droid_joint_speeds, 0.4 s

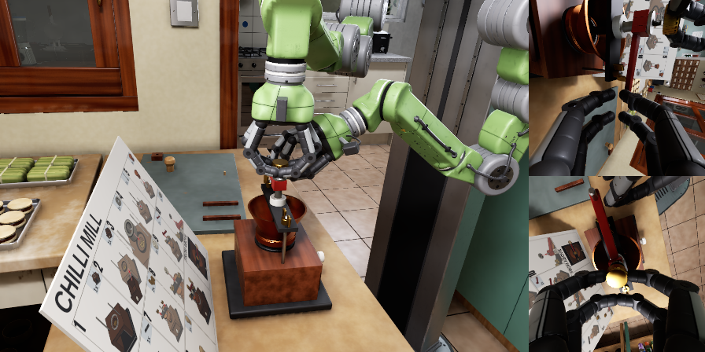R joints -32 50 39 23 123 145 15, 584 122 236, 0 0 -100, -76 65 0, 22, tips 18 -18 131, 18 19 130, -18 5 131, -18 -6 131. L joints -25 -25 28 124 153 79 -18, 500 20 197, 81 -31 -50, 47 -17 87, 4, tips 18 10 147, 18 -10 147, -18 -10 147, -18 10 147. Torso joints 741. Base. Camera 935 569 490, -53 -74 -42, -82 57 5

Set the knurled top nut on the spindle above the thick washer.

[0.00, -0.04, -0.03, 0.05, 0.03, -0.04, 0.03, 0.94, 0.000, 0.000, 0.000, 0.000, 0.000, 0.000, 0.000, 0.000, 0.000, 0.000, 0.000, 0.000, 0.00, 0.00, 0.00, 0.00, 0.00, 0.00, 0.00, 0.97, 0.000, 0.000, 0.000, 0.000, 0.000, 0.000, 0.000, 0.000, 0.000, 0.000, 0.000, 0.000, 0.000, 0.000, 0.000, 0.000]
